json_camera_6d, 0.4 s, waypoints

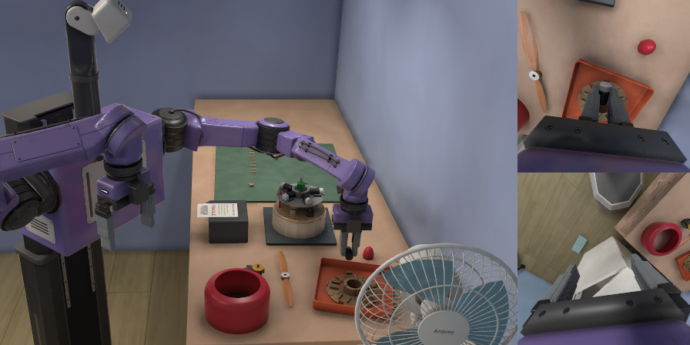R -250 112 1228, -3 89 46, 57 -36 74, 94. L 231 198 1648, -3 89 45, 100 2 2, 19. Base. Camera 1803, 3 -89 -45
{"right": {"position": [-0.250, 0.112, 1.228], "rotation": [-0.818, -0.282, 0.501, 0.574, -0.359, 0.736], "gripper": 0.094}, "left": {"position": [0.231, 0.198, 1.648], "rotation": [-0.009, -0.453, 0.891, 1.000, 0.018, 0.020], "gripper": 0.019}, "base": [0.000, 0.000, 0.000]}

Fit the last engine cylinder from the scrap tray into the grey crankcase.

{"right": {"position": [-0.250, 0.111, 1.229], "rotation": [-0.818, -0.281, 0.501, 0.574, -0.358, 0.736], "gripper": 0.094}, "left": {"position": [0.186, 0.055, 1.725], "rotation": [0.116, -0.448, 0.886, 0.993, 0.082, -0.089], "gripper": 0.015}, "base": [0.000, 0.000, 0.000]}
